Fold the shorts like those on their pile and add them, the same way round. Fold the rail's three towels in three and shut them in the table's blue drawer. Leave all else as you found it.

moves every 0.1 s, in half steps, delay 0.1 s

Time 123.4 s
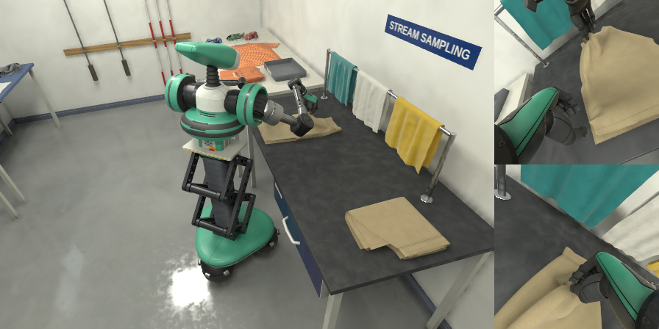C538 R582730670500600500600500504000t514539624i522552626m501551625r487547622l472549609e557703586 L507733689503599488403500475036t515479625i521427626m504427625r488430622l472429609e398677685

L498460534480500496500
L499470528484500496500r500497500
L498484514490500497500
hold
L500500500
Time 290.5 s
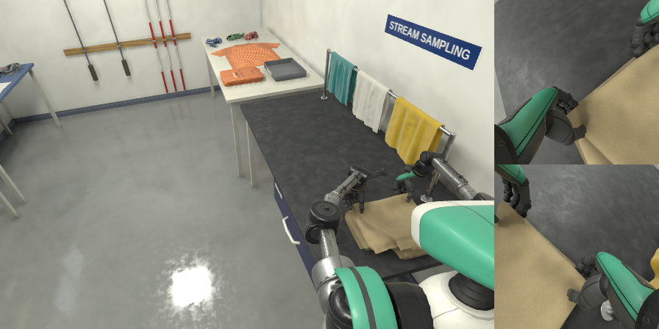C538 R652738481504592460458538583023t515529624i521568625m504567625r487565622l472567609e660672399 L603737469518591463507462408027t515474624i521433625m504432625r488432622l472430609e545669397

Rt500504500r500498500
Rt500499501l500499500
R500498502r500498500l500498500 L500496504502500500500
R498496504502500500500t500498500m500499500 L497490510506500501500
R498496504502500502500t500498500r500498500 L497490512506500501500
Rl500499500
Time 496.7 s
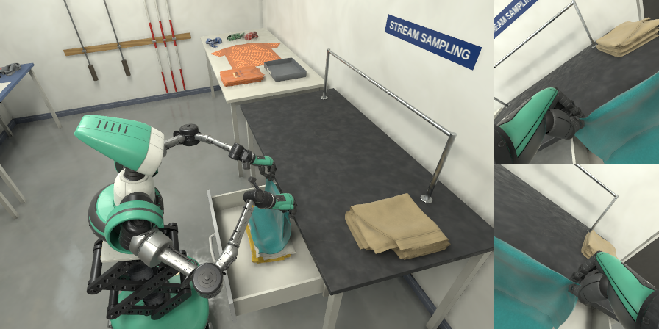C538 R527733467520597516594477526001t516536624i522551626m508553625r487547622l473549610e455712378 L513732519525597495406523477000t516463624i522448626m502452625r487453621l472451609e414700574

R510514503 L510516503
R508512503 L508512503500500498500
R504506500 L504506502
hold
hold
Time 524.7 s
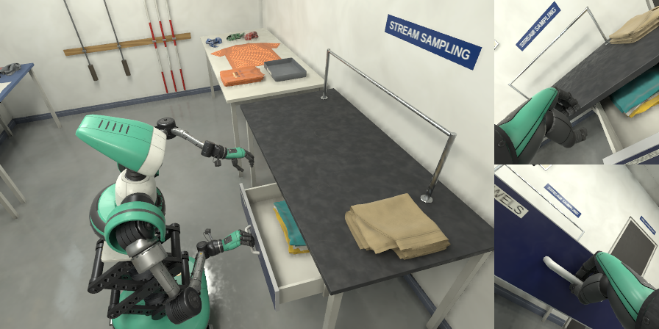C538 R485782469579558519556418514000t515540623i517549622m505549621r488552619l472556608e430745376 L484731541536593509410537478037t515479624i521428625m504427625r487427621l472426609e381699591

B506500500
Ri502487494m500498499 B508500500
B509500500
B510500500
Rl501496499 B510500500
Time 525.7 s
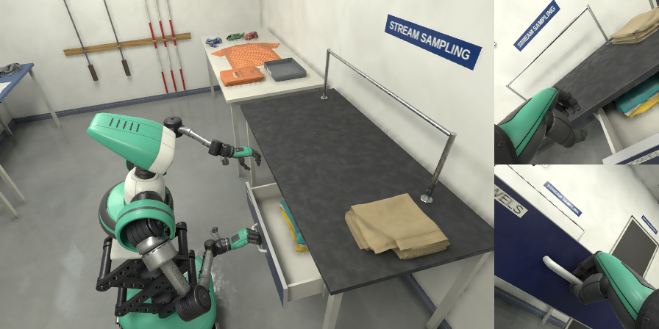C538 R494782471579558518556418514000t516540623i522548622m505548621r488552619l473556609e438745378 L492732543536593509410537479037t515479624i521428625m504427625r487427621l472426609e390699593

B508500500
B506500500
B504500500
B502500500
hold
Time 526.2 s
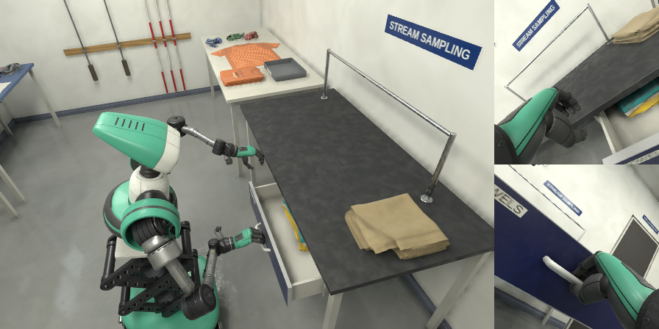C538 R497782472579558518556418514000t516540623i522548622m505548621r488552619l473556609e442745379 L496732543536593509410537479037t515479624i521428625m504427625r487427621l472426609e393699594

Rt504534482l500495499
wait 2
R504498500500500500500l500495498
R510498501
R520496504m500498499l501494498
R528496505
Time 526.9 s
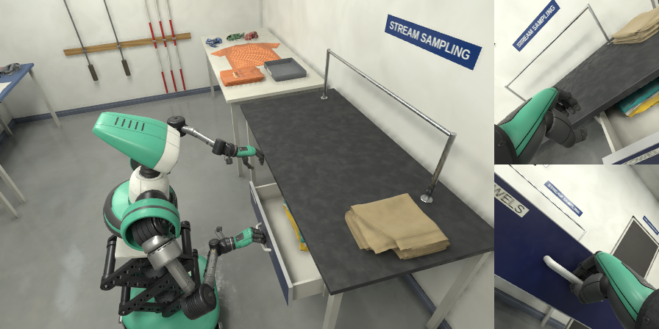C538 R498782472580558518556418515000t516541623i522548622m505548621r488552619l472556609e442745379 L496731543536593509410537479037t515479624i521428625m504427625r487427621l472426609e393699594

R534496506i497487493
R537496507
R541494509t505533483
R543494509
R543494509
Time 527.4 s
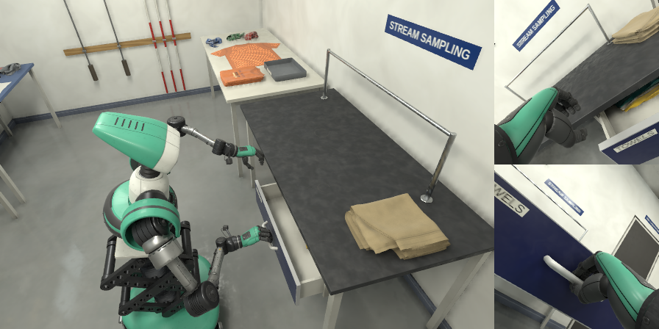C538 R507782474580558518556418515000t516541623i522548622m505548621r488551619l472556609e445745382 L496732543536593509410537479037t515479624i521428625m504427625r487427621l472426609e394699594

R541494507e518494514
R541494507e520494515
R539494507t505534482e516496514
R535494506e512498514
R532494506i497486493l502494498
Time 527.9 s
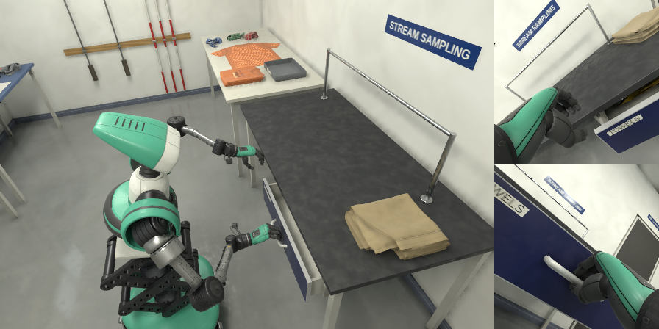C538 R517782477580558518556418515000t516541623i522548622m505548621r488551619l472556609e449744385 L496732543536593509410537479037t515479624i521428625m504427625r487427621l472426609e394699594

R526494505
R520494502
R512494499i498485492
hold
hold
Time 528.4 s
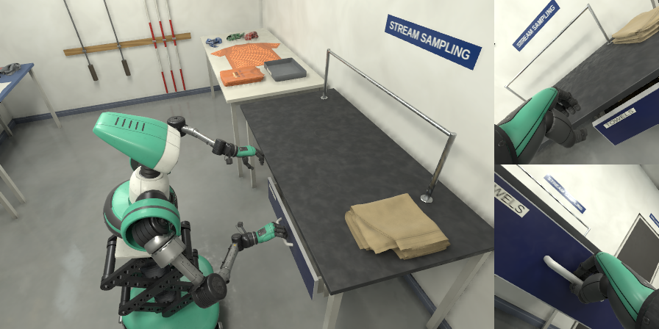C538 R523782478580558518556418515000t515541623i521548623m505548621r488551619l472556609e451744388 L496732543536593509410537479037t515479624i521428625m504427625r487427621l472426609e393699594

hold
R502494498
R504494498r501500500
R506494499l501494498
R508494499
R508494499
R508494499r499500500
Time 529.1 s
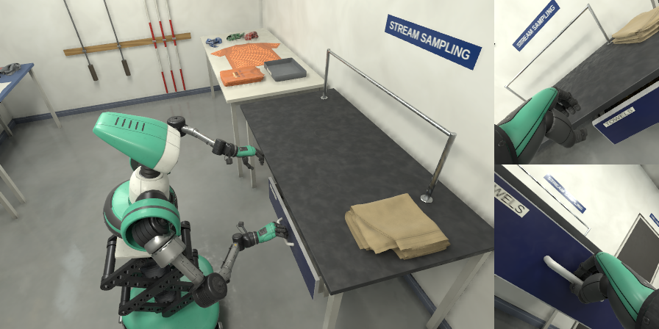C538 R524782479580558518556418515000t515540623i521548623m505548621r489551619l472556609e451744388 L496732543536593509410537479037t515479624i521428625m504427625r487427621l472426609e393699594

R508494499
R510494499i499485491
R510494499t505533483i499485492r500500501
R508494499
R508494499
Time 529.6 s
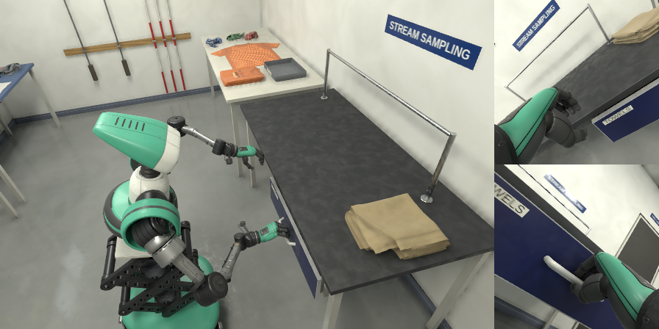C538 R526782479580558518556418515000t515540623i520548622m505548621r488552619l472555609e451744389 L496732543536593509410537479037t515479624i521428625m504427625r487427621l472426609e393699594

R508494499r500498500
R508494499i500485491
R508494499
R508494497r500498499
R508494497i500487493l501495499
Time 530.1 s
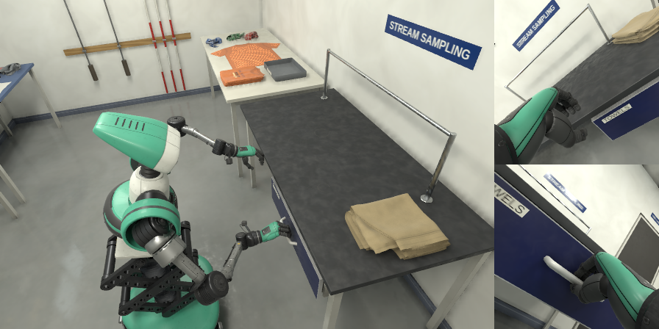C538 R528782480580558518556418515000t515540623i520548622m505548621r488550620l472555609e452744390 L496732543536593509410537479037t515479624i521428625m504427625r487427621l472426609e394699594

R508494499
R508494499
R508494497l502494498
R508494497
R508494499
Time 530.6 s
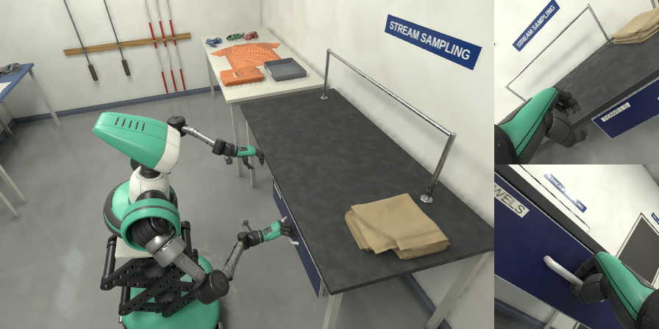C538 R530782480580558518556418515000t515540623i519548622m505548621r488550620l471555609e452743391 L496732543536593509410537479037t515479624i521428625m504427625r487427621l472426609e393699594

R508494499
R508494499
R508494499
R510494497l502494498
R512494499
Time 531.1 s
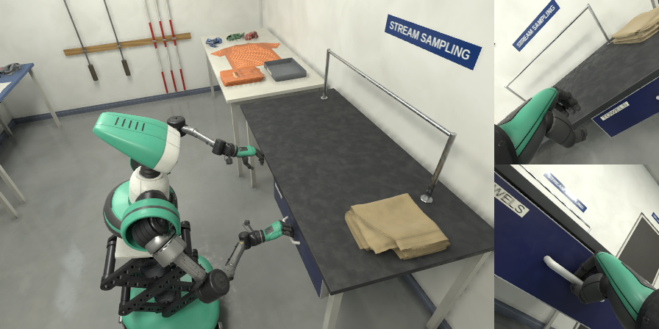C538 R531782480580558518556418515000t514540623i519548622m505548621r488549619l472555609e453743392 L496731543536593509410537479037t515479624i521428625m504427625r487427621l472426609e394699594

R512494499t506538478l501498500
R500498500500500500500l501498500
hold
Ri500486493
Rm500497499
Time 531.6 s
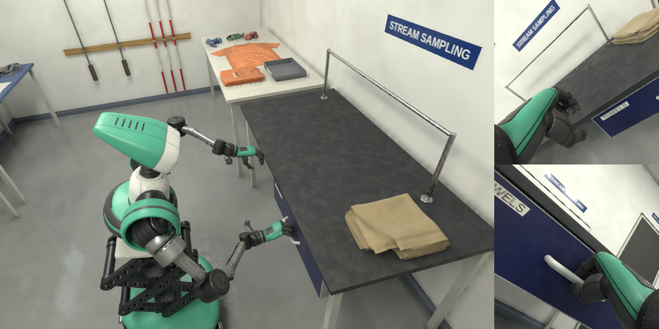C538 R531782481580558519555418516000t513542623i519549623m505549621r488549619l472555610e453744392 L496731543536593509410537479037t515479624i521428625m504427625r487427621l472426609e394699594

hold
Rt507535480
R500498500500500500500l501496499
hold
hold
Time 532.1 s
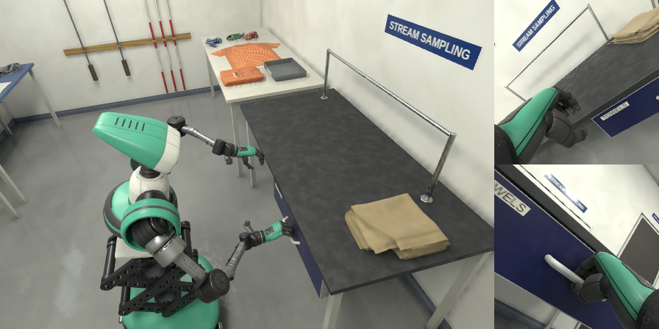C538 R531783480580557519555418516000t514543622i521549623m505549622r488549619l472555610e453744392 L496731543536593509410537479037t515479624i521428625m504427625r487427621l472426609e394699594

R500498500i498485492
hold
Rt503519492i499492496m500498499l501498499
Rt500499500i500499500m500499500l500499500
Rt500498499i500502500m500501500r500501500l500501500
Rt500499499i500503500m500503500r500502500l500502500
Rt500499499i501503500m500504500r500503500l500503500
Rt499499500i501503500m500505501r500504500l500504500
Rt499491501i500510501m500513503r499512501l501508499
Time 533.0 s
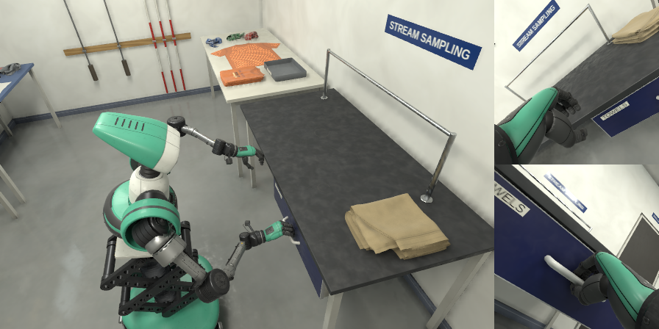C538 R531782481580557519555418516000t514539622i522552623m505549620r488550619l472557610e453744392 L496731543536593509410537479037t515479624i521428625m504427625r487427621l472426609e393699594

Rt501485502i499516502m500518504r500513502l499514499
Rt501481502i499520502m500526504r500516502l500516500
Rt501481501i500525502m500534504r500516502l499517500
Rt501481500i499533500m500540502r500520501l500519500
Rt500485500i499537499m499546499r500518501l501512499
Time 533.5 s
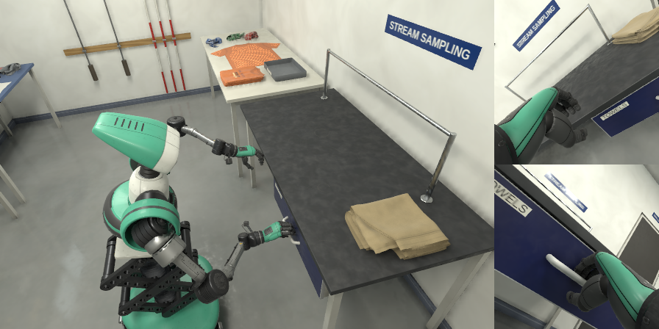C538 R530783480579558519556418516030t514519625i521566624m505564622r488570621l472577610e452744392 L496731543536593509410537479037t515479624i521428625m504427625r487427621l472426609e394699594

Rt500491500i499536497m499542497r500516500
Ri500534496m499535497r500516499l501503499
Ri500534495m499532498r500516498
Ri501533495m499530499
Ri501533494m499529499r500513499
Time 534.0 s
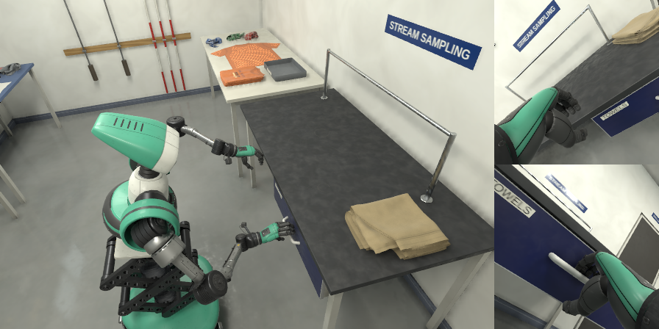C538 R527785480579558519555418516065t515505625i520582624m504588621r488587621l473590609e451745391 L495731543537593509410538479037t515479624i521428625m504427625r487427621l472426609e393699594

Ri502534494m500528500
Ri502534493
hold
R540480503i502534492m500526500
R540478503m500525500r500507500
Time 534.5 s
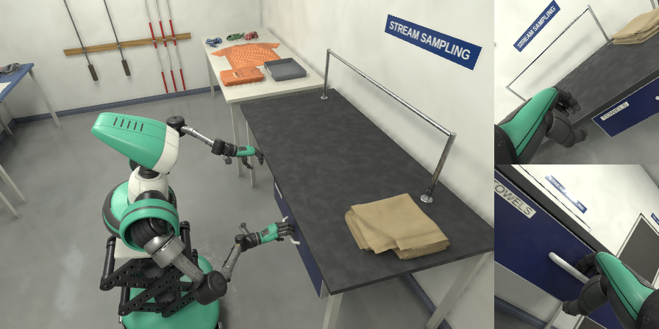C538 R526785480580557519555418516068t515504625i520585625m504590623r488593621l473592608e451745391 L495731543537593509410538479037t515479624i521428625m504427625r487427621l472426609e393699594

R540476503500502502500i503535491
R538478503m499525499r499505500
R536478502i503535490r499505500
R534478502r499504500
R532476502
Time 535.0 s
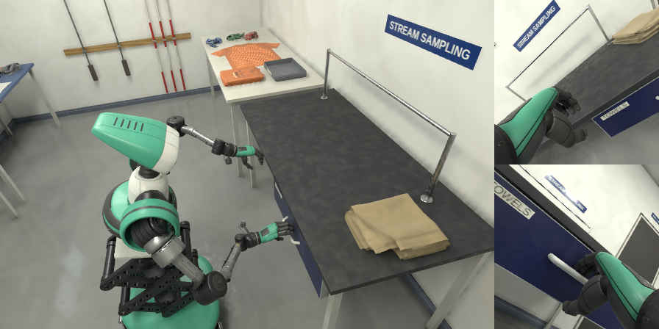C538 R526784480579558519556418516068t515504625i521586626m504589625r488593621l473592608e451745391 L496731543537593509410538479037t515479624i521428625m504427625r487427621l472426609e393699594

R530478500i502533491r500503500
R526478499r500502500
R522478499i501530492r500500501
R514478498r500497500
R509476495i500526493m500521498r500495500
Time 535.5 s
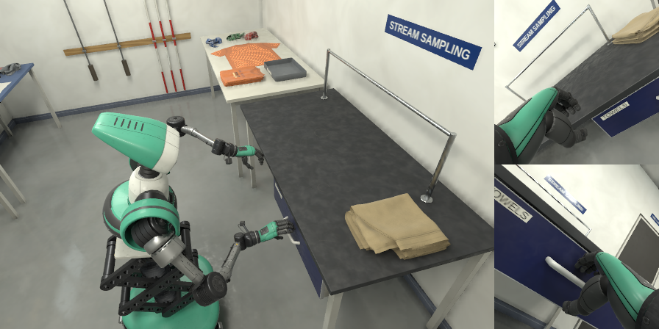C538 R525781480580557519555418516073t515504625i522593624m504593626r487595622l473592608e451744389 L496731543537593509410538479037t515479624i521428625m504427625r487427621l472426609e393699594

R499474494i500521494m500517498
R491472493i499514496m500512499r500498500
R477472493i499505498m500505499
R463470491i499487504m500500501
R453468488i499478506m500485501e493490473
